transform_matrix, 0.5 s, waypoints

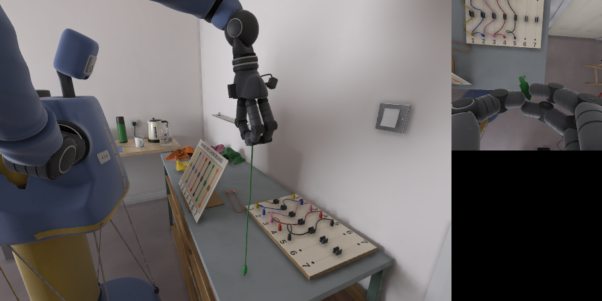R 662 -373 422, 13 -3 -99, 24 -97 6, 0, tips 0 -14 159, 15 12 160, -15 2 159. Base. Camera 519 -889 566, 13 95 -29, 99 -14 -1
matrix: 0.961 0.245 0.127 0.662 0.250 -0.968 -0.025 -0.373 0.117 0.056 -0.992 0.422; gripper: 0.000; thumb: 0.000 -0.014 0.159; index: 0.015 0.012 0.160; middle: -0.015 0.002 0.159
base: 0.000 0.000 0.000

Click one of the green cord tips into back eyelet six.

matrix: 0.961 0.245 0.127 0.661 0.250 -0.968 -0.026 -0.373 0.117 0.056 -0.992 0.422; thumb: 0.000 -0.013 0.158; index: 0.015 0.009 0.159; middle: -0.015 0.003 0.159
